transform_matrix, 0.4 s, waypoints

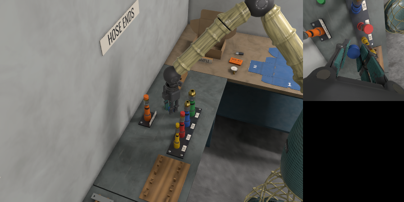R 752 -171 264, 1 1 -100, -73 68 0, 29. Base. Camera 555 838 1388, 20 -66 -72, -97 -25 -4
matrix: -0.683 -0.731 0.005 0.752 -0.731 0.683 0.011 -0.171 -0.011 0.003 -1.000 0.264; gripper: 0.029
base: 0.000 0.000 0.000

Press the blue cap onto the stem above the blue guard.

matrix: -0.683 -0.731 -0.001 0.684 -0.731 0.683 0.007 -0.281 -0.005 0.006 -1.000 0.278; gripper: 0.000
